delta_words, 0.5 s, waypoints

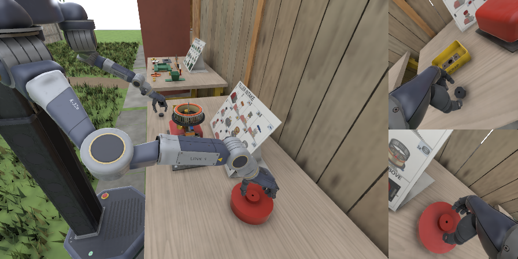R 219 516 385, 0 100 0, 98 0 21, 67, tips 15 6 124, 21 88 125, 4 88 125, -13 89 121, -28 90 109. L -222 558 1054, 0 100 0, -98 0 -21, 30, tips 15 -16 125, 15 -78 125, 7 -44 74, -10 -40 66, -21 -39 60. Base. Camera 606, 1 56 83, 100 -1 0

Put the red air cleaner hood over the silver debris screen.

R down 28 away 2 tipaway 0 close 2t500502500i500498500m500498500r500498500l500498500 L down 28 tipaway 0 close 1t500498500i500502500m500500500r500500500l499499499 B500500499
